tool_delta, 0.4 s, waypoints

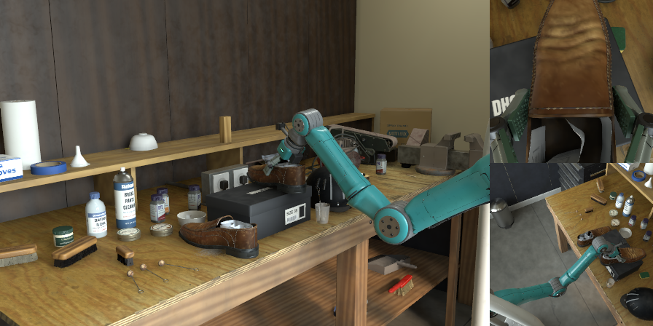R 104 353 1673, -36 75 55, 84 1 54, 82. Camera 534, 0 19 98, 100 2 0

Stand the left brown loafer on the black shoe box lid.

R495500505500500500490
